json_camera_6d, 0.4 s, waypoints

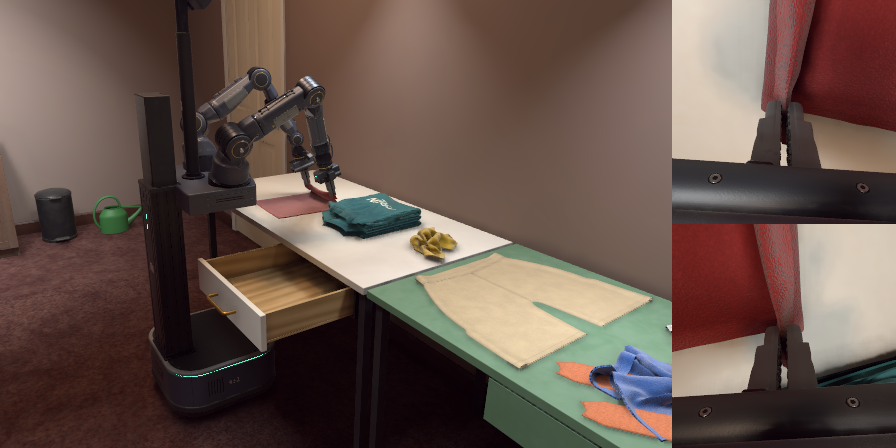R -17 -136 2294, 23 86 46, 82 -42 39, 4. L -139 -203 2478, 22 86 46, -82 42 -39, 4. Base. Camera 1491, 2 -94 -33
{"right": {"position": [-0.017, -0.136, 2.294], "rotation": [-0.529, -0.287, 0.799, 0.818, -0.424, 0.389], "gripper": 0.004}, "left": {"position": [-0.139, -0.203, 2.478], "rotation": [0.530, 0.292, -0.796, -0.819, 0.419, -0.392], "gripper": 0.004}, "base": [0.000, 0.000, 0.000]}

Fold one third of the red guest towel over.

{"right": {"position": [-0.045, -0.120, 2.281], "rotation": [-0.531, -0.283, 0.798, 0.767, -0.562, 0.311], "gripper": 0.002}, "left": {"position": [-0.168, -0.187, 2.465], "rotation": [0.529, 0.293, -0.796, -0.769, 0.563, -0.304], "gripper": 0.000}, "base": [0.000, 0.000, 0.000]}
